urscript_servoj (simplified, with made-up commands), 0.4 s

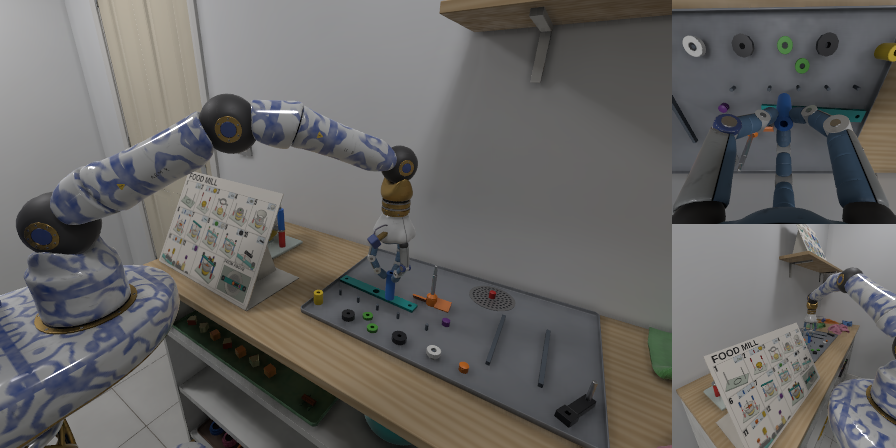R joints 45 55 6 56 -5 68 -99, 511 -417 115, 0 -1 -100, 51 86 0, 16, tips 0 -16 146, 13 8 146, -14 8 146. Torso joints 579. Base. Camera -95 -683 504, 76 53 -38, 57 -82 0
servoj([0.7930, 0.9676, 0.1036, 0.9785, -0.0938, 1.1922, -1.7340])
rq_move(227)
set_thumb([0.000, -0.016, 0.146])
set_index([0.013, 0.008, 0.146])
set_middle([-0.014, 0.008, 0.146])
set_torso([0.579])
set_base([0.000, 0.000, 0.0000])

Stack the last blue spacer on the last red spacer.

servoj([0.6119, 0.7426, 0.0589, 1.2737, -0.0470, 1.1306, -1.4966])
rq_move(254)
set_thumb([0.000, -0.004, 0.140])
set_index([-0.002, -0.002, 0.137])
set_middle([0.000, -0.001, 0.137])
set_base([0.000, 0.000, -0.0002])
